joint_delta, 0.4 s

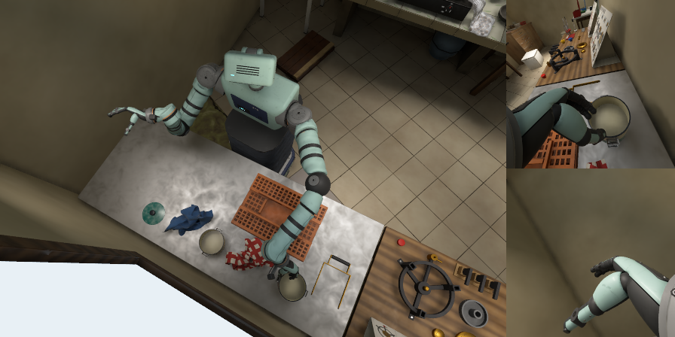R joints 52 19 2 130 -10 -122 132, 498 -358 474, 95 -31 -11, -28 -94 21, 81, tips 13 -10 103, 18 89 104, 3 90 105. L joints 100 66 -106 61 -126 91 -61, 635 496 210, 47 2 -88, 43 -87 21, 29, tips 13 -19 104, 18 -60 105, 3 -61 105. Torso joints 235. Base. Camera 657 400 1430, -27 -20 -94, -53 85 -3

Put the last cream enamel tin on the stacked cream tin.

R500500500501500500499500 L508455530551521458439500t500501501i500500501m500499500
